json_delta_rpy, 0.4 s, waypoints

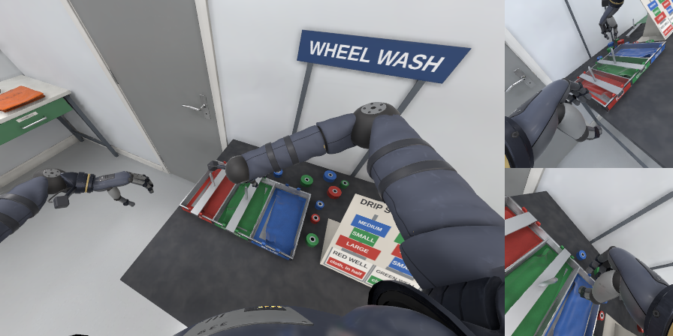R 509 -86 180, -2 -19 -98, 90 -44 6, 17, tips 15 25 124, 15 70 126, 6 43 74, -10 40 66, -21 39 60. L 504 343 167, -10 -34 -93, -50 83 -25, 60, tips 15 -9 124, 21 -84 125, 4 -84 125, -13 -84 122, -27 -86 109. Base. Head -8 50. Camera 127 -10 715, 64 -9 -77, -14 -99 0

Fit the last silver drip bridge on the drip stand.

{"right": {"position": {"x": -3.7, "y": -159.3, "z": 11.5}, "rotation": {"roll": 0.0, "pitch": -0.4, "yaw": -17.8}, "thumb": {"thumb_x": 0.1, "thumb_y": -0.6, "thumb_z": 0.0}, "index": {"index_x": -0.2, "index_y": -0.4, "index_z": -0.1}, "middle": {"middle_x": -0.1, "middle_y": 0.2, "middle_z": 0.3}, "ring": {"ring_x": -0.1, "ring_y": 0.1, "ring_z": 0.0}, "little": {"little_x": 0.3, "little_y": -0.1, "little_z": 0.0}}, "left": {"position": {"x": -0.1, "y": -0.2, "z": -0.5}, "rotation": {"roll": 0.1, "pitch": -0.1, "yaw": 0.0}, "grip": 0.62, "thumb": {"thumb_x": 0.0, "thumb_y": -0.1, "thumb_z": 0.0}, "index": {"index_x": 0.0, "index_y": -0.1, "index_z": -0.1}, "middle": {"middle_x": 0.0, "middle_y": -0.2, "middle_z": 0.0}, "ring": {"ring_x": 0.0, "ring_y": 0.6, "ring_z": -0.1}, "little": {"little_x": 0.0, "little_y": 0.8, "little_z": 0.5}}, "base": {"forward": 0.2, "left": 0.0, "turn_left": 0.0}}
